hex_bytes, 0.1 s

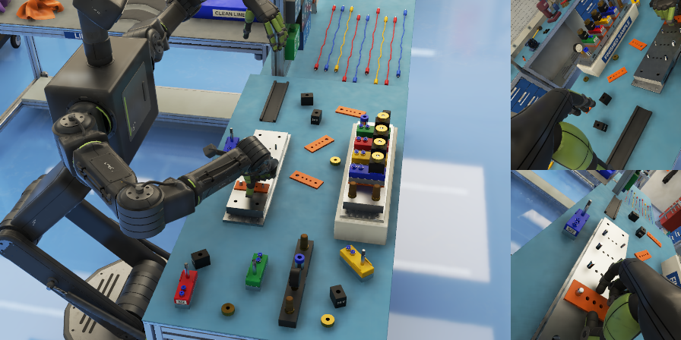R -40 1093 1318, -6 100 4, 22 -3 97, 16, tips 17 25 107, 18 67 108, 6 45 65, -10 42 57, -22 41 52. L -13 920 1764, 0 100 0, -74 0 67, 96, tips 15 12 123, 21 -106 124, 4 -106 125, -13 -107 122, -28 -104 102. Base. Camera 1122, -2 62 79, 100 3 0

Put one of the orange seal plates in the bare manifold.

800800800800800800D538047D68117FD849819800800800800800800800800800800800800800800800000800800800800800800800800800800800800800800800800800800
